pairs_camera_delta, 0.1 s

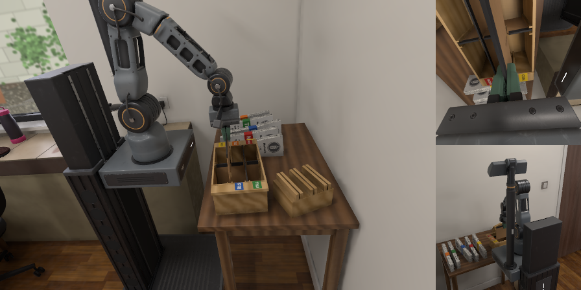R 30 -35 832, 12 84 52, -99 9 7, 2. Base. Camera 606, -12 -87 -49

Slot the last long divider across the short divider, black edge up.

position x=+3 y=+14 z=+12 rotation rx=-1.9 ry=+0.3 rz=+0.0 grip=-2 | base forward=+0 left=+0 turn_left=+0.0
